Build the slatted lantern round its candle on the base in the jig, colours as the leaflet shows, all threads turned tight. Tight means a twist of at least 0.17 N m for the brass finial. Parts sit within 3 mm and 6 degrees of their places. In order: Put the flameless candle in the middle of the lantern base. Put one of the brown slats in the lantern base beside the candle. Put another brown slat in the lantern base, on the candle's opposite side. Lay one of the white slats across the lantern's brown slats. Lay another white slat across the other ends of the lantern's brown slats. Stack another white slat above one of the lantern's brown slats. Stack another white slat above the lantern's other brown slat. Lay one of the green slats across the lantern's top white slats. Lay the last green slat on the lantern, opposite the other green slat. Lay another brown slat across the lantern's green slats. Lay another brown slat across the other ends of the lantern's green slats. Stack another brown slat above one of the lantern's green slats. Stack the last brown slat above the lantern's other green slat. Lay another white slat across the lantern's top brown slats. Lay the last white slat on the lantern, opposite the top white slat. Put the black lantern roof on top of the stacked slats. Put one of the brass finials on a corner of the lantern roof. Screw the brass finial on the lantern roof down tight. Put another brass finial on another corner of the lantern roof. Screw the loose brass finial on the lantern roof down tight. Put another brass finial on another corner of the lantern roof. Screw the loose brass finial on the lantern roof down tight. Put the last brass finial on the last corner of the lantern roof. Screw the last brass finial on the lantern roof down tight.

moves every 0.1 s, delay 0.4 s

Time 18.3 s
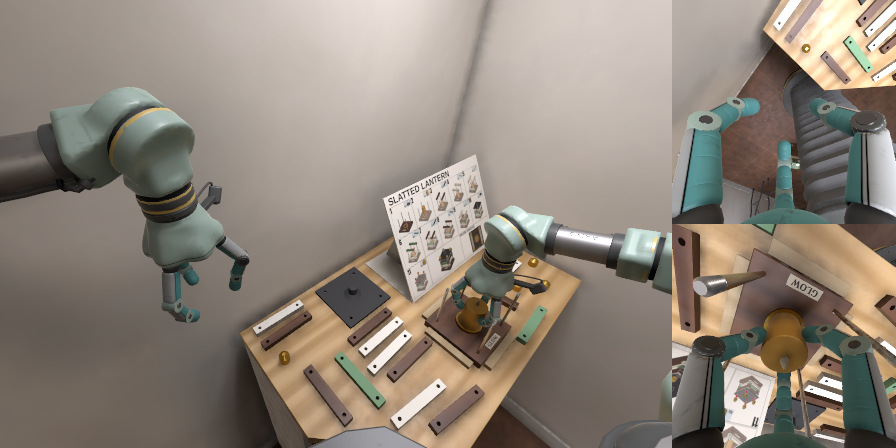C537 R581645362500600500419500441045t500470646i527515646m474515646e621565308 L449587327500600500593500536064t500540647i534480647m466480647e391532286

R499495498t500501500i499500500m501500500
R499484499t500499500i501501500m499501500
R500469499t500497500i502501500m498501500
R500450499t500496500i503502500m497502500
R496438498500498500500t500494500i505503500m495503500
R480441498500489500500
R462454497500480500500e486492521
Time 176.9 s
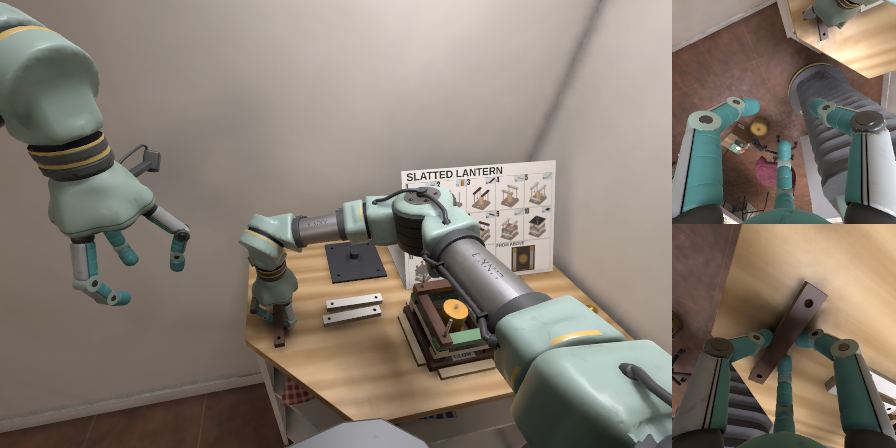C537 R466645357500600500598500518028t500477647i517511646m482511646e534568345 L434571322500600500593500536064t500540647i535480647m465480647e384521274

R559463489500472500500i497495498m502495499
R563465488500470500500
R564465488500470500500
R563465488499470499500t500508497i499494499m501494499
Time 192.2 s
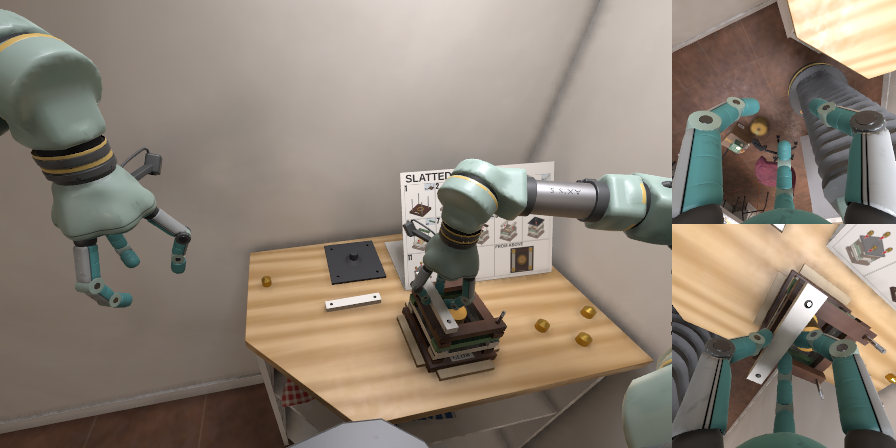C537 R548614346501600501598499520025t500477647i516511646m484510646e613550319 L434572322500600500593500536064t500540647i535480647m465480647e383522274

R501508499499499506500
R501511499
R501510499
R500506499
R499502498
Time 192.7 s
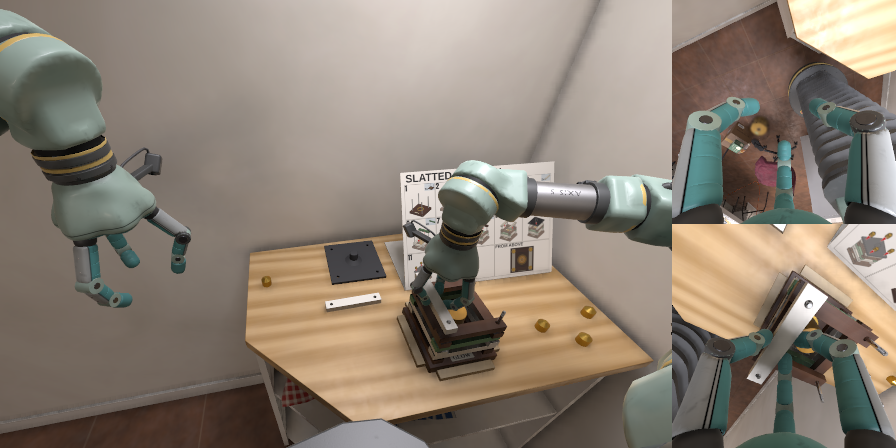C537 R548615346499600501598501521025t500477647i516511646m484510646e613551319 L434572322500600500593500536064t500540647i535480647m465480647e383522274

hold
R499499498
hold
Rt500507497i500496499m500496499
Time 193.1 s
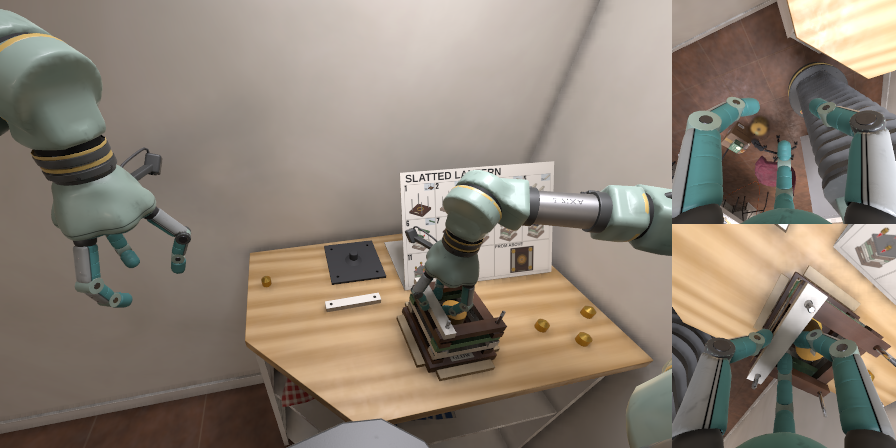C537 R548619346496600500598504521025t500477647i516511646m484510646e614553317 L434572322500600500593500536064t500540647i535480647m465480647e383522274

R500498499t500502499i500499500m500499500
R500495499t500499500i501500500m499500500
R499483499t500498500i502501500m498501500
R497470499500502500500t500497500i503502500m496502500
R490460503499513500500t500496500i504502500m495502500
R481460508499525499500t500494499i507503500m492504500e481483518
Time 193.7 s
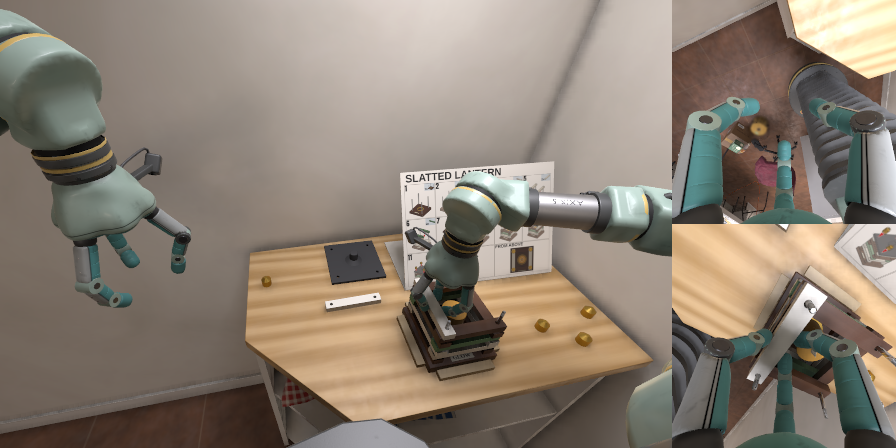C537 R548619346496600500598504521026t500476647i516511646m484511646e615553317 L434572322500600500593500536064t500540647i535480647m465480647e383522274

R469476515499535499500t500496499e469487528
R460497519499540498500t500499499i505502500e461495534
R458518520498542499500
R460528520499542499500
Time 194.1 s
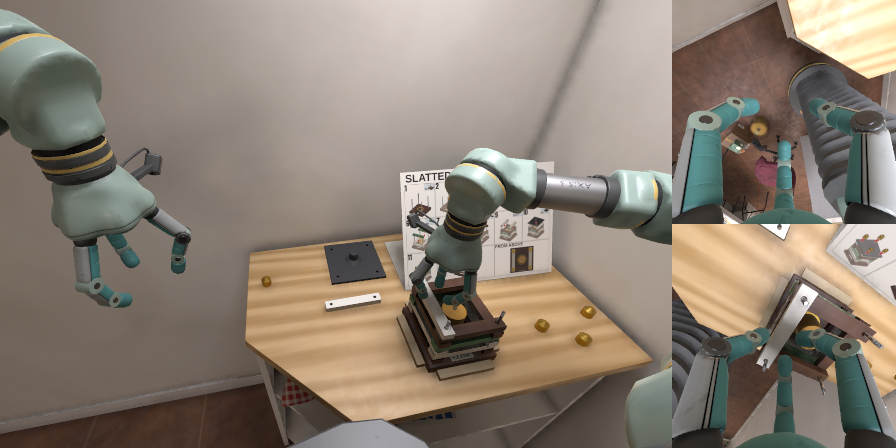C537 R546608347495600500599505511034t500472647i520513646m480513646e614550318 L434572322500600500593500536064t500540647i535480647m465480647e383522274

R463535518499542499500m499500500
R465538516500542499500
R467540515500542499500
R468540514500542499500
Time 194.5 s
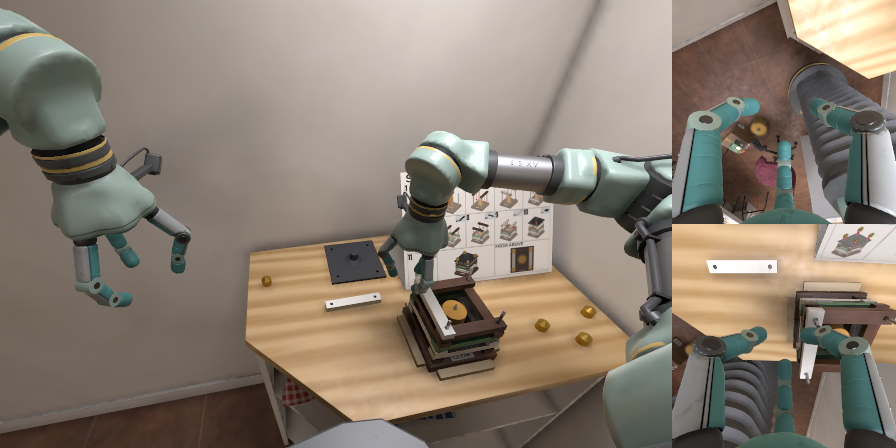C537 R533608354497600499592502462043t500470646i525515646m475516646e602548329 L434572322500600500593500536064t500540647i535480647m465480647e383522274

R471536513501538499500
R475531512501533499500
R481523509501525499500
R486516506501518500500
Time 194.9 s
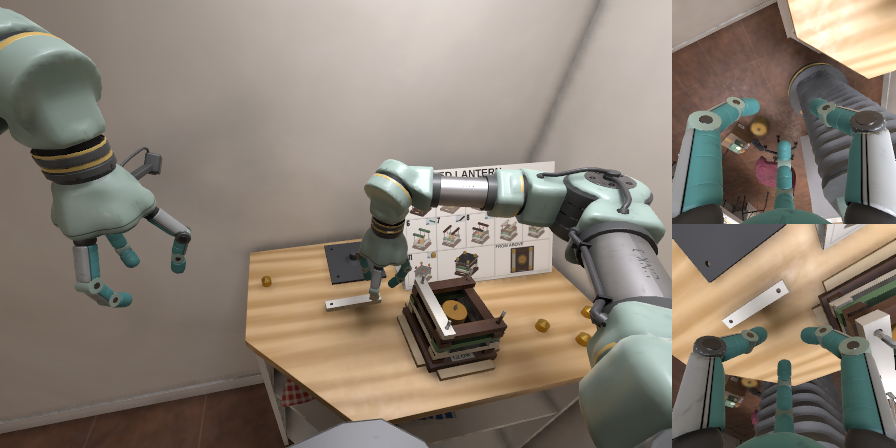C537 R521621360499600499565500424044t500470646i525515646m474515646e588557337 L434571322500600500593500536064t500540647i535480647m465480647e383522274

R493508502501510500500
R497503500
R500499499500501500500
hold
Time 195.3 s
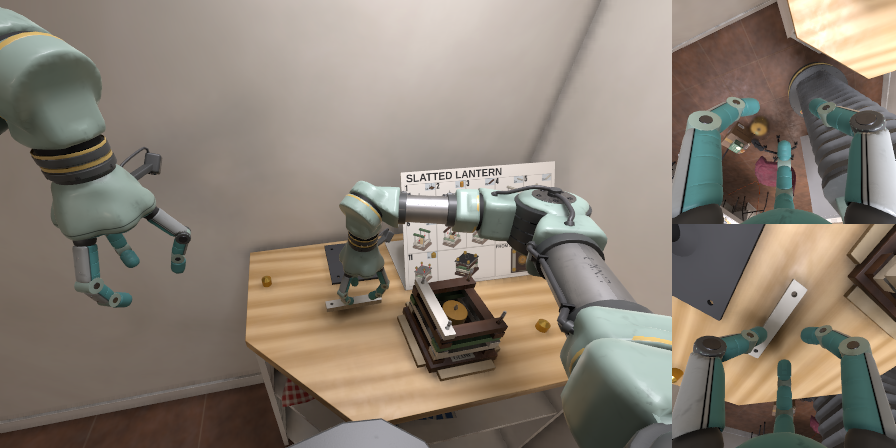C537 R511635365500600500524500403044t500470646i525515646m474515646e578566341 L434571322500600500593500536064t500540647i535480647m465480647e384522274

R500498499
hold
hold
R499504501500499500500
R499510503500498500500
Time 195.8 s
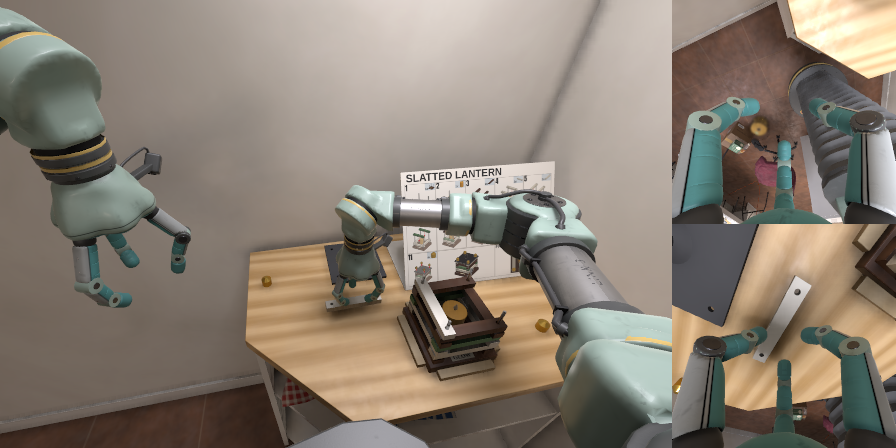C537 R510636366500600500517500402044t500470646i525515646m474515646e575568342 L434571322500600500593500536064t500540647i535480647m465480647e383522274

R499515502500498500500
R499516500
R500515499
R500513499
R500509499
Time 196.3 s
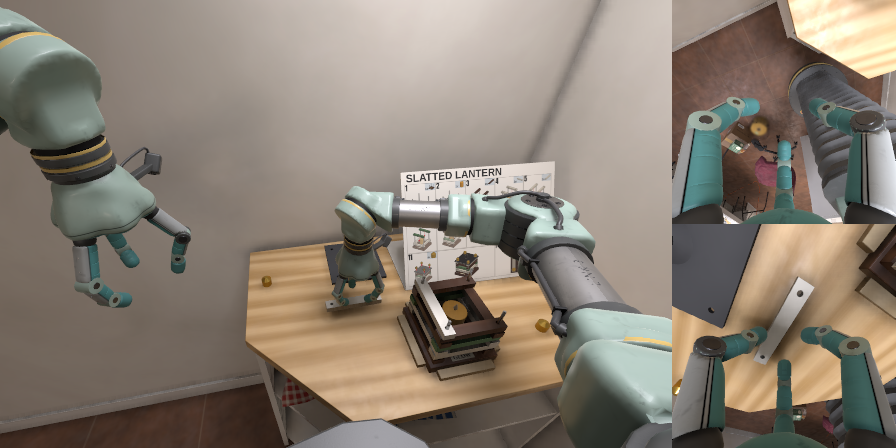C537 R509638367500600500518500402044t500470646i525515646m474515646e575569342 L434571322500600500593500536064t500540647i535480647m465480647e383522274

R500507498
hold
hold
R500499499
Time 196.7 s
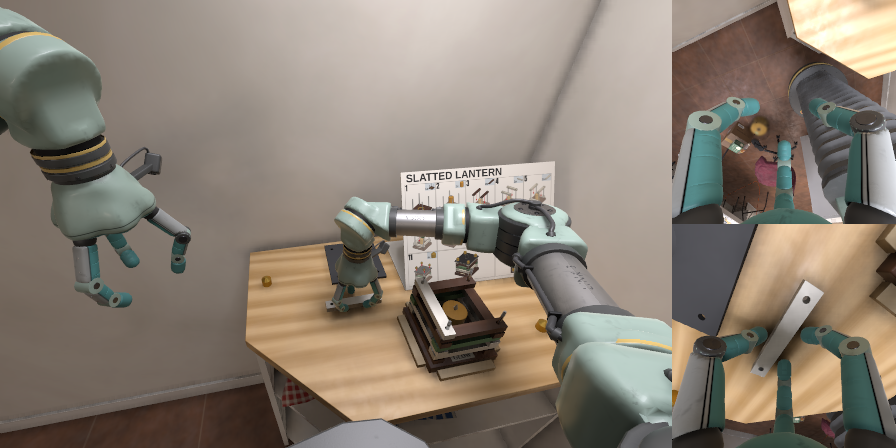C537 R509644367500600500519500402044t500470646i525515646m474515646e574573341 L434571322500600500593500536064t500540647i535480647m465480647e383522274

hold
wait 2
Rt500504500i498498500m503498500
Rt500511500i491494500m509494500
Rt500511500m509494500
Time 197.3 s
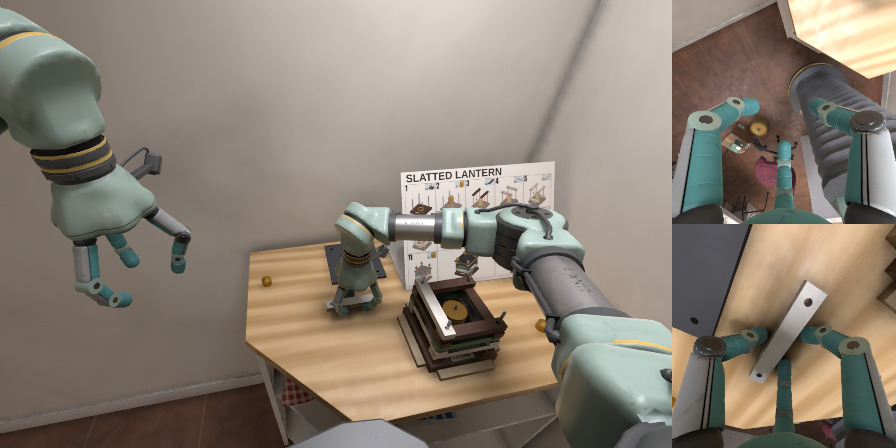C537 R509646367500600500519500402044t500470646i525515646m474515646e574574341 L434571322500600500593500536064t500540647i535480647m465480647e383522274

Rt500502499i498499499m502498499
Rt500504498i496497498m504497498
Rt500504497i496496497m504496497
R500496499t500506498m505496498
R501486499500501500500i497496499
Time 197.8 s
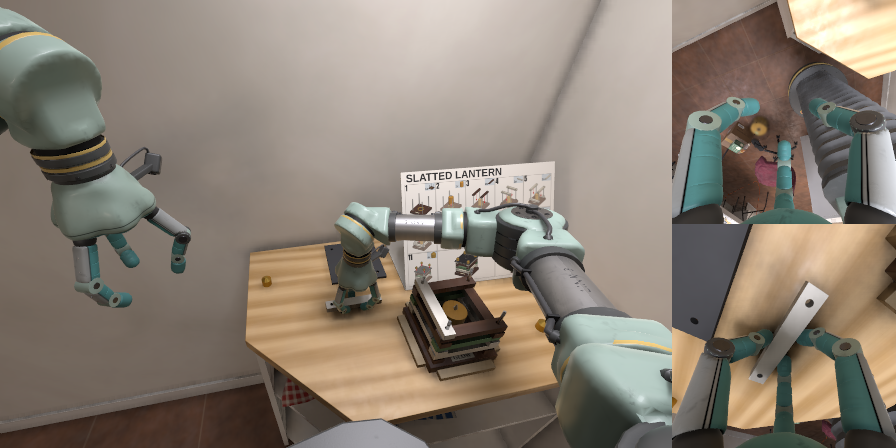C537 R509646367500600500519500402030t500477647i519512647m480512647e574574341 L434571322500600500593500536064t500540647i535480647m465480647e383522274

R502474498500504500500t500506498m502497499
R507465497500516500500i496497499m503497499
R512461495500528500500t500505498
R516460494500537500500
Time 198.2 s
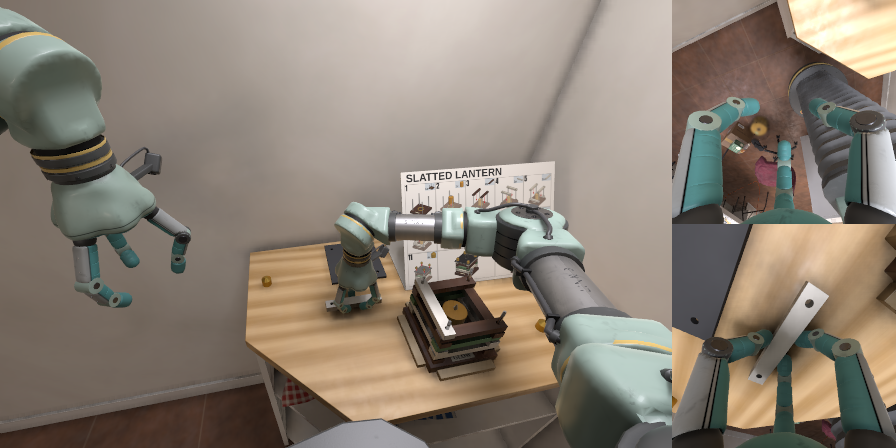C537 R509646367500600500519500402028t500477646i518511645m482511645e574574341 L434571322500600500593500536064t500540647i535480647m465480647e383522274

R518461493500539500500
R518462493500540500500
R518462493500539500500i499496499m502496499
R519461493500539500500
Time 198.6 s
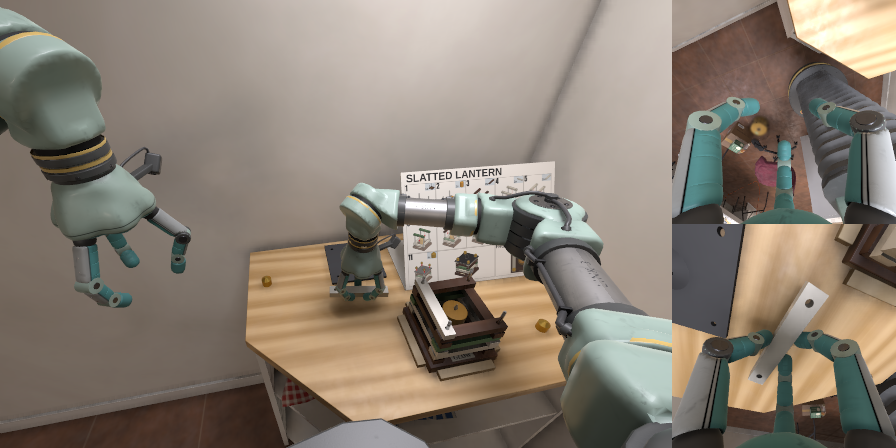C537 R513634366500600500496500400026t500477646i516512645m483511645e577569341 L434571322500600500593500536064t500540647i535480647m465480647e383522274

R521463493500539499500
R524466492500540499500
R528470491499540500500
R532475489499539500500
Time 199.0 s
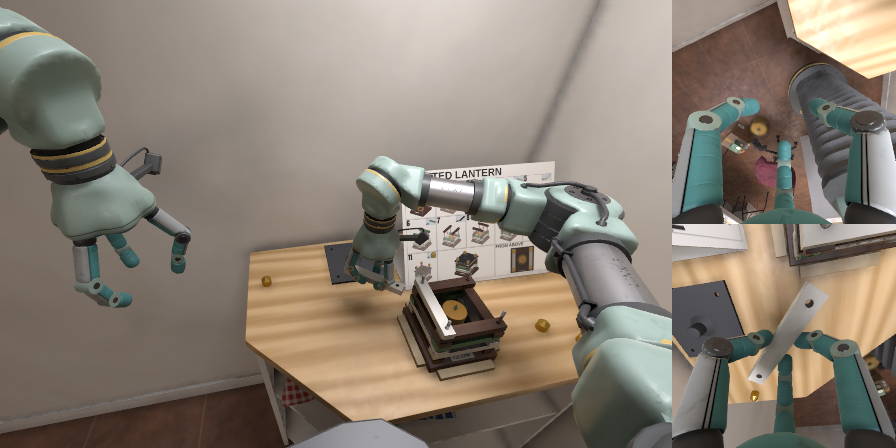C537 R519620364499600500447500415026t500477646i516511645m484511645e584564339 L434571322500600500593500536064t500540647i535480647m465480647e383522274

R536479488500537500500
R544485485500526500500
R553489483500515500500
R560494481
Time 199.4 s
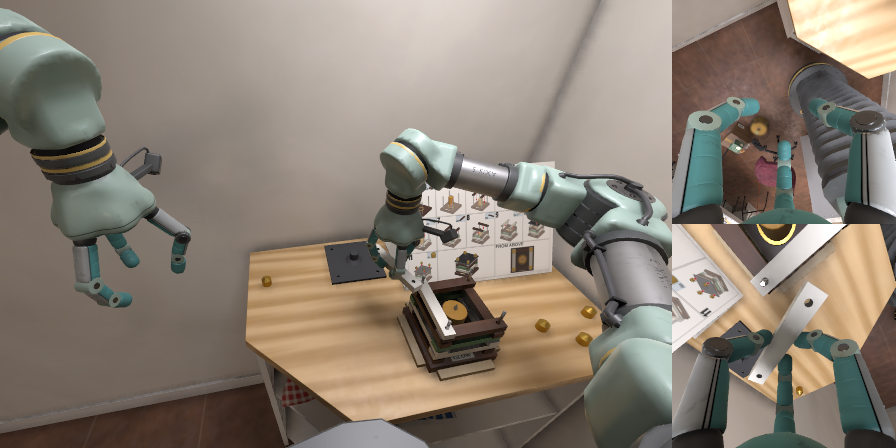C537 R529608361500600500412500452026t500477646i516511645m484511645e592559335 L434571322500600500593500536064t500540647i535480647m465480647e383522274

R561496480
R555500481
R546504484
R530510490
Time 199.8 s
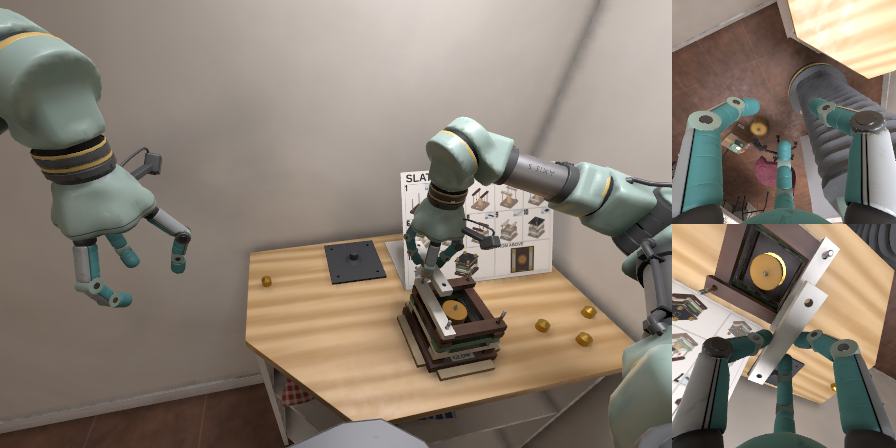C537 R546603356500600500402500481026t500477646i516511645m484511645e606557326 L434571322500600500593500536064t500540647i535480647m465480647e383522274

R516514494
R505511497t500506498i499496498m501495498
hold
hold
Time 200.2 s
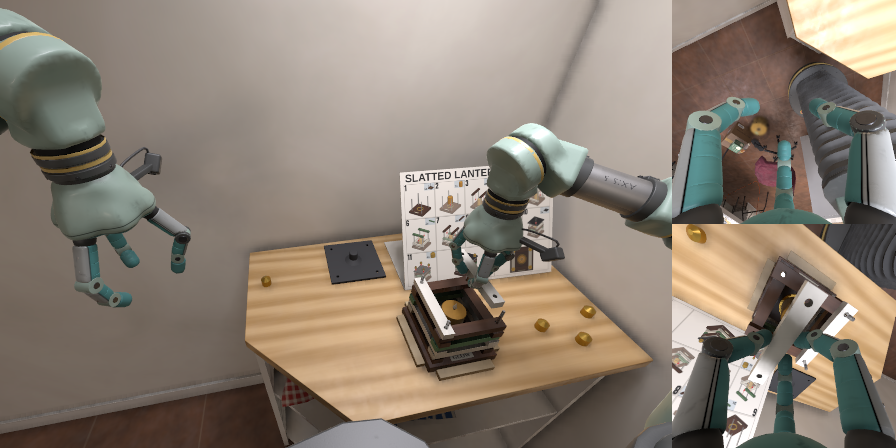C537 R564603351499600500402499482026t500477646i516511645m484511645e620556310 L434571322500600500593500536064t500540647i535480647m465480647e383522274

Ri498498499m502498499
hold
hold
hold
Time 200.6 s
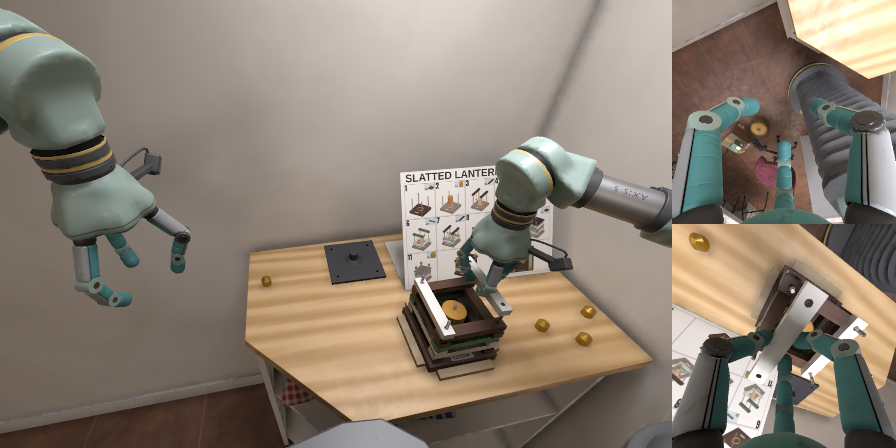C537 R568608350500600500402500481026t500477646i516511645m483510645e623556306 L434572322500600500593500536064t500540647i535480647m465480647e383522274

R500499500
R502500500
R505500500
R506500500
R506500500500499500500
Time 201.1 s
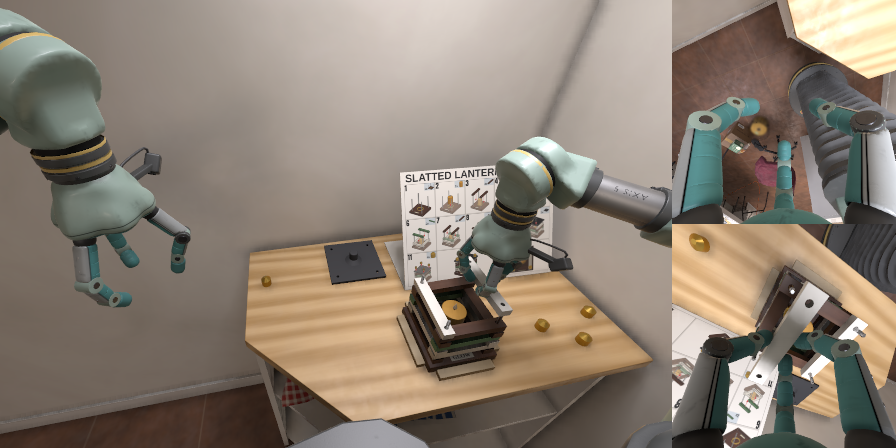C537 R568608350500600500402500481026t500477646i516511645m484511645e623556306 L434571322500600500593500536064t500540647i535480647m465480647e383522274

R505501500
R505501500
R503502500i499496499m502496499
R501503499
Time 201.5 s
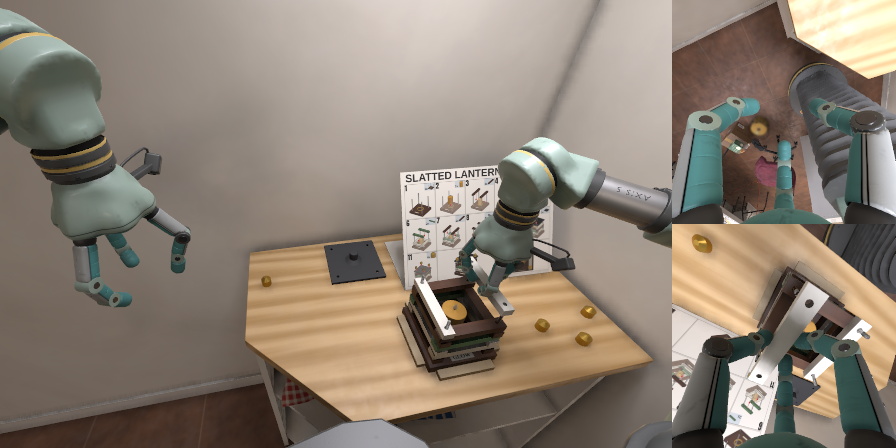C537 R570608350500600500402500481026t500477646i516512645m484511645e624556305 L434571322500600500593500536064t500540647i535480647m465480647e383522274

R500505499
R500505498
R500505499
R499505498
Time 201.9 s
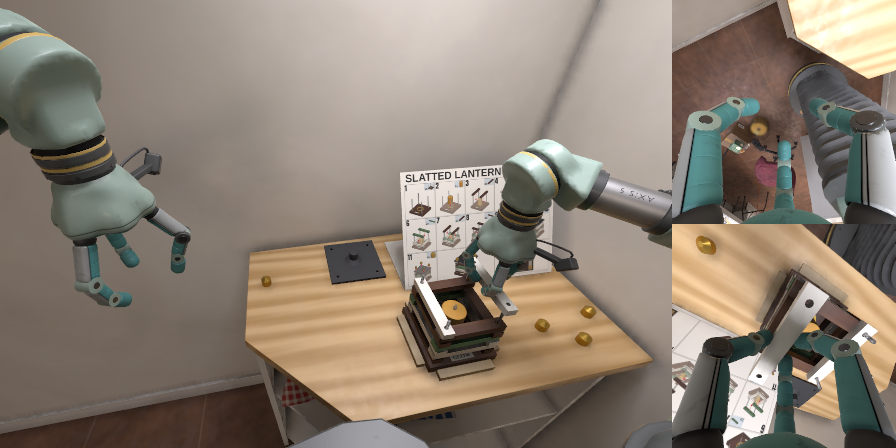C537 R572609351500600500402500480026t500477646i516511645m484511645e625556304 L434571322500600500593500536064t500540647i535480647m465480647e383522274

R499505499
R499505499
R500504499
hold
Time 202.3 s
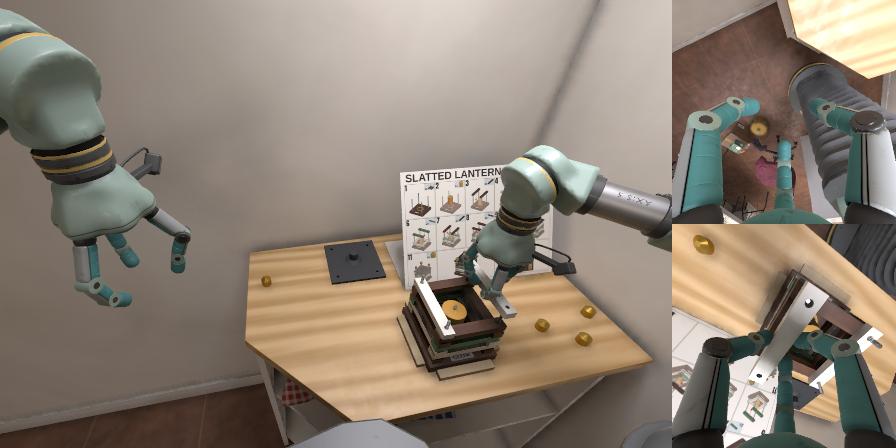C537 R572612351500600500402500480026t500477646i516511645m484511645e625557304 L434571322500600500593500536064t500540647i535480647m465480647e383522274

hold
hold
R499503498501500498500
R498508498501500496500
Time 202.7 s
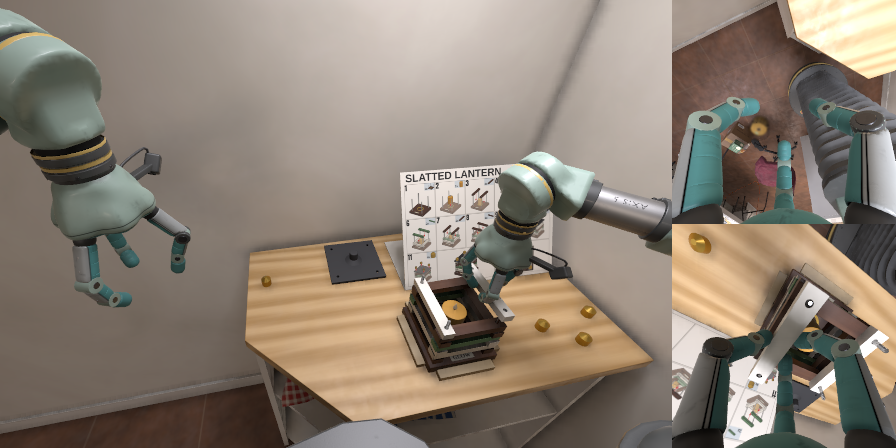C537 R572614351500600500402500480026t500477646i516511645m484511645e625557304 L434571322500600500593500536064t500540647i535480647m465480647e383522274

R498512498501500496500
R499511499
R499507499
hold
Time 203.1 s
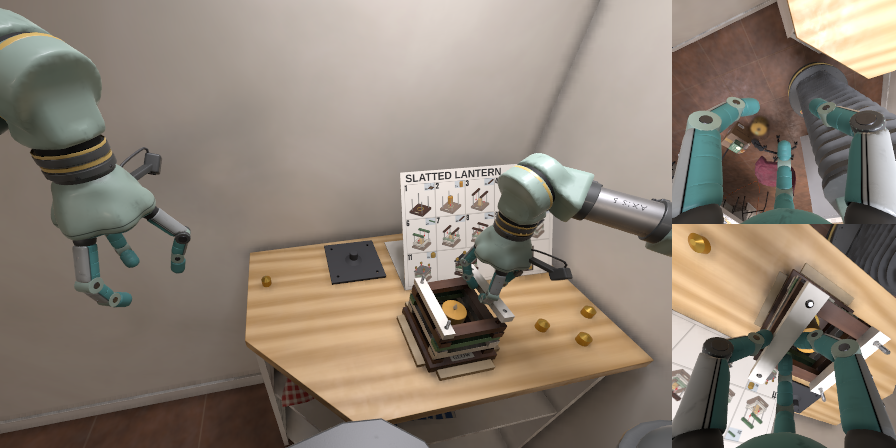C537 R572615351500600500402500481026t500477646i516511645m484511645e625557304 L434571322500600500593500536064t500540647i535480647m465480647e383522274

hold
hold
Rt500503499i499498499m501498499
R499495499t500501500i500500501m501500500
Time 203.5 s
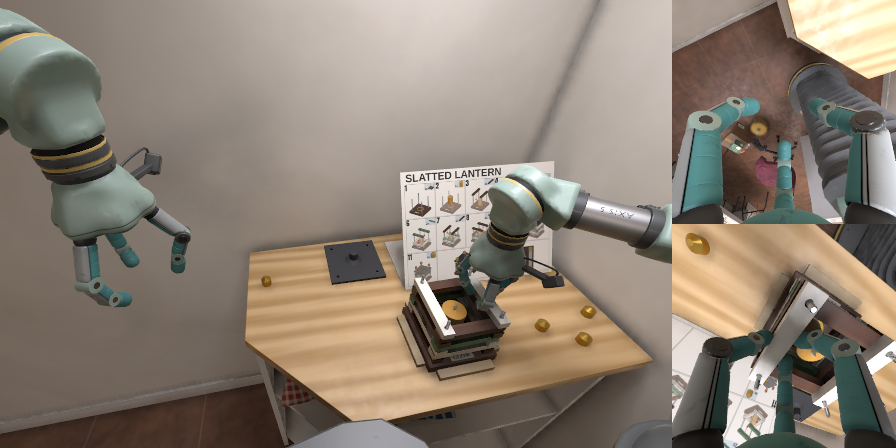C537 R572619351504600501402504481026t500477646i516511645m484511645e624558305 L434571322500600500593500536064t500540647i535480647m465480647e383522274

R499484499t500498500i501501500m499501500
R496472500t500497500i503501500m497501500
R479470505t500496500i504502500m496502500
R458475511t500496500i504502500m496502500
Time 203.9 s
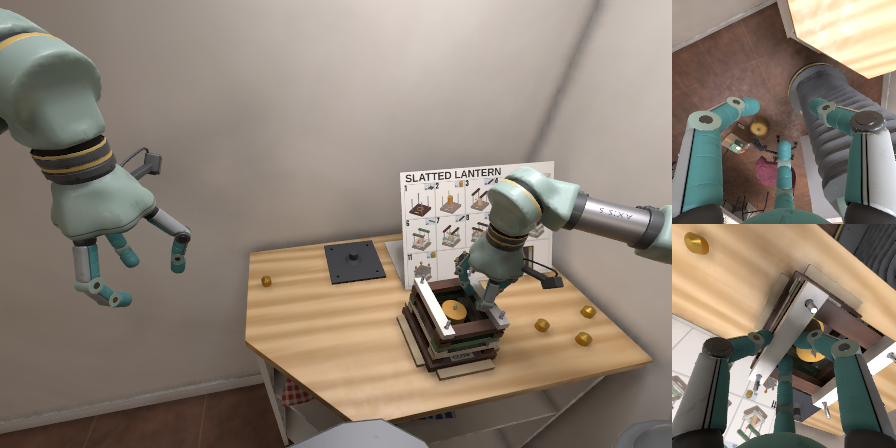C537 R572619351504600501402504481026t500477646i516511645m484511645e624558305 L434571322500600500593500536064t500540647i535480647m465480647e383522274

R441485517i504502501m495502501e458502551
R435494521i504501501m495501501
R436503526500497500500i504501501
R440509532500493501500m497501501
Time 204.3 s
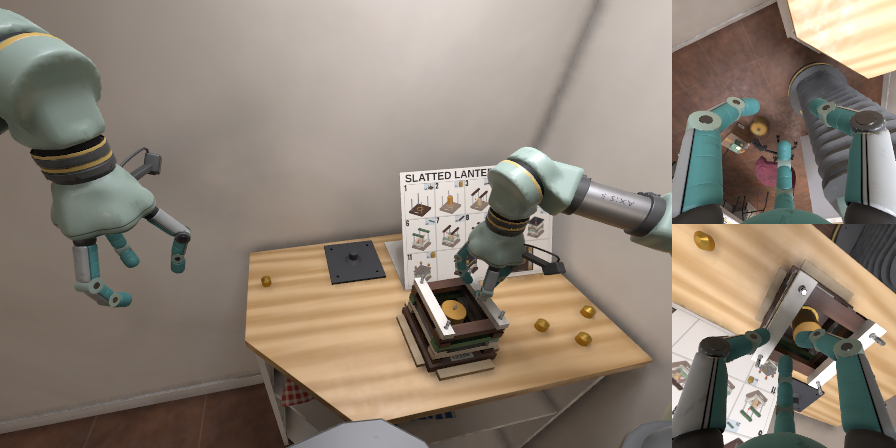C537 R567611352504600501402504481033t500473647i519513645m481513645e622557307 L434571322500600500593500536064t500540647i535480647m465480647e383522274

R447515539500488501500
R453520544500484501500i502500501
R460524549500482501500m499500500
R464527552500481502500
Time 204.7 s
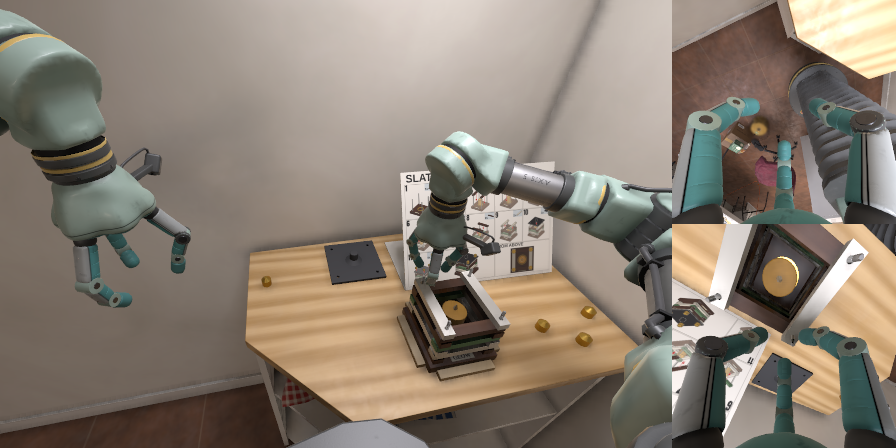C537 R547609359504600501402504480040t500471647i523514646m477514646e606559325 L434572322500600500593500536064t500540647i535480647m465480647e383522274

R467528554500481502500
R469528553500481501500
R472525548501483501500
R476522541501485501500
